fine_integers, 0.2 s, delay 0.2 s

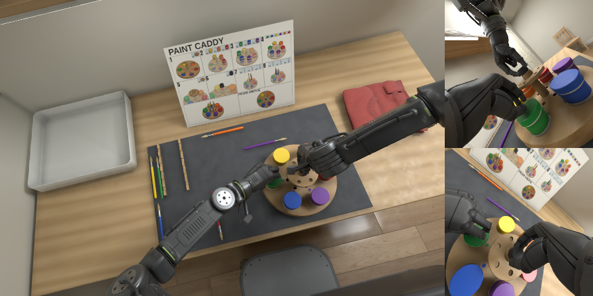R 409 -65 133, -26 5 -96, 95 -15 -26, 21, tips 10 22 104, 17 54 104, 4 56 105, -8 34 52, -17 33 47. L 417 17 84, 21 -53 -82, -31 76 -58, 3, tips 13 -32 103, 20 -48 105, 5 -48 105, -8 -34 55, -18 -33 50. Base. Camera 195 154 894, 40 0 -91, -22 -97 -9
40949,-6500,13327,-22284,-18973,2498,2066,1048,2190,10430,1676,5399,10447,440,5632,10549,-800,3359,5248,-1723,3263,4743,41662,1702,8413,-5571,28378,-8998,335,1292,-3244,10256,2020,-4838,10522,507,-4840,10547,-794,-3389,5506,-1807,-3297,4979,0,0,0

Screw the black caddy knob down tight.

41019,-6787,13370,-26553,-11552,1710,421,1872,6044,8417,1757,3553,9739,465,3444,9455,-793,3350,4940,-1723,3263,4543,41638,1743,7801,-5578,28407,-8916,2973,1028,-659,10650,2024,-4850,10526,506,-4851,10553,-794,-3390,5513,-1796,-3296,4985,7,5,0
